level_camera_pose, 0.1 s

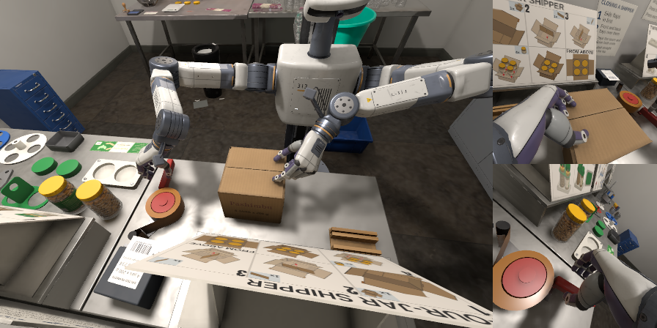R -315 554 430, 0 100 0, -100 0 2, 45, tips 15 16 124, 21 77 125, 4 77 125, -12 77 122, -28 79 109. L 61 473 378, -70 70 9, 15 2 99, 35, tips 18 -12 124, 16 -81 125, 6 -43 73, -10 -41 65, -21 -39 59. Base. Camera 635, -4 76 64, 100 5 0
R421639358500600500400500502045t500500500i500500500m500500500r500500500l500500500 L515618345430570509515502599035t500500500i500500500m500500500r500500500l500500500 B500500500

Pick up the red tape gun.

R422645357500600500400500503045t501500499 L515619344430571510515501599037t497501500i499498500
